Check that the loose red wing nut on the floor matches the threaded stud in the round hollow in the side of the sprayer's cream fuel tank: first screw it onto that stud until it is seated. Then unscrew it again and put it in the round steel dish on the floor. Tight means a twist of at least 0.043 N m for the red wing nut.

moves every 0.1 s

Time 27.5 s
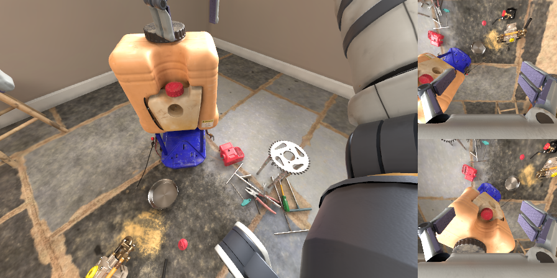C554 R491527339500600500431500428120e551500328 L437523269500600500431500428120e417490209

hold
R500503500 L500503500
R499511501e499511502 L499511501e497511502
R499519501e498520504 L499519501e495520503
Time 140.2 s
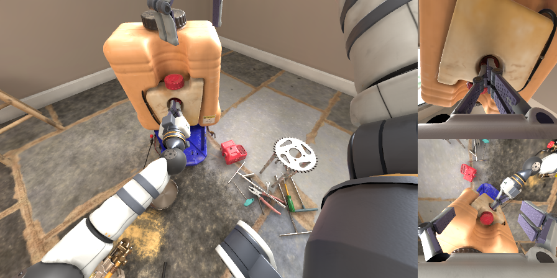C553 R487526341500600500430500428120e547498332 L465584350488508599404523487000e437569236

L500503500493505557500
L500503500493505557500
L499502501493505557500e495473514
L498502501493505557500
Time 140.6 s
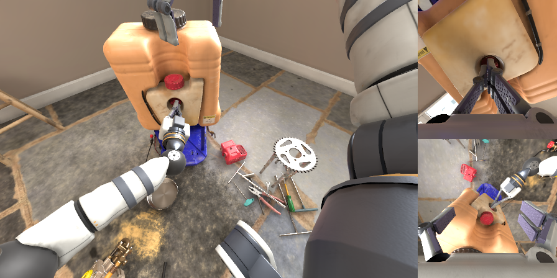C553 R487526341500600500430500428120e547499332 L464585350489508599417444495000e433558242

L499502501494505557500
L498501500494505557500
L498501500493505558500e505472513
L497500501493504554500
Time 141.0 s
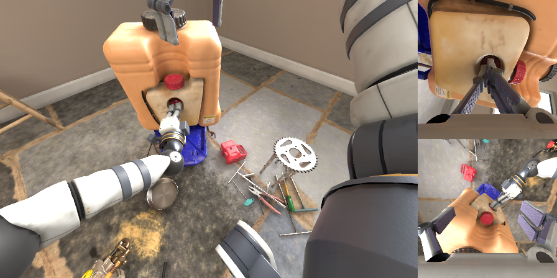C553 R487526341500600500430500428120e547498331 L464586350490508599484401506000e434546247

L498500503496503534500
L499500504499501510500
L501500503502498479500
L502500502504496456500
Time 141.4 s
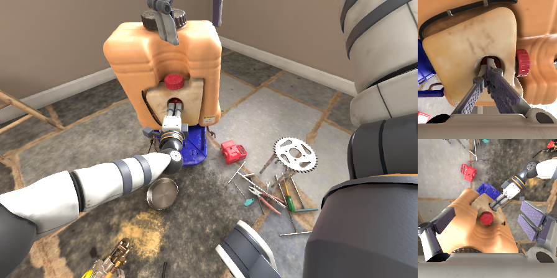C553 R487526341500600500430500428120e547498332 L463586351490508599504400508000e436544249

L503499502505495443500e494528487
L503498501506495441500
L502498501506495440500
L502498502506495441500e502529487
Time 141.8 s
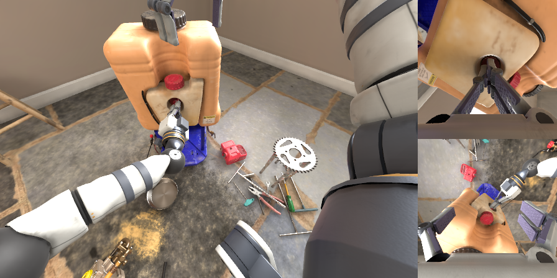C553 R487526341500600500430500428120e547499332 L464586351489508599432427499000e434555244

L501498502506495441500
L501497501506495441500
L500497501506495441500e509527487
L499497502506494441500
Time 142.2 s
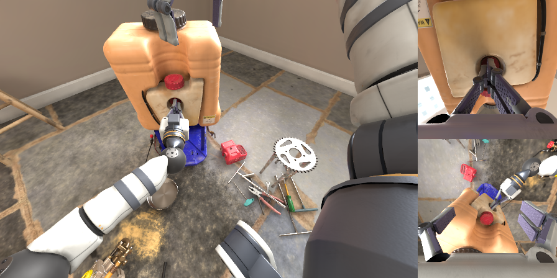C553 R487526341500600500430500428120e547498332 L465585351489509599401500489000e436566238

L498497502506494441500
L497498502506495441500e517525487
L497499502506495441500
L496499502506494440500
